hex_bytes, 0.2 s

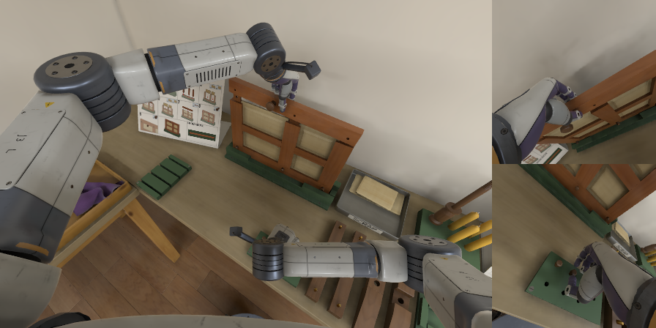R 93 675 226, 0 100 -1, 56 1 83, 11, tips 17 29 106, 18 65 108, 6 43 74, -10 40 66, -22 39 60. L 115 365 532, 5 100 4, -55 6 -84, 18, tips 15 -35 126, 22 -68 128, 3 -68 129, -10 -40 66, -22 -39 59. Base. Head 4 50. Camera 696, 0 77 64, 100 0 0

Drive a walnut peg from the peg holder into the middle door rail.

800800800800800800F6E8008217FF8007DF8008008008008008008008008008007F78078708028457FEF63800800800800800800800800800800800800800800800800800800800800
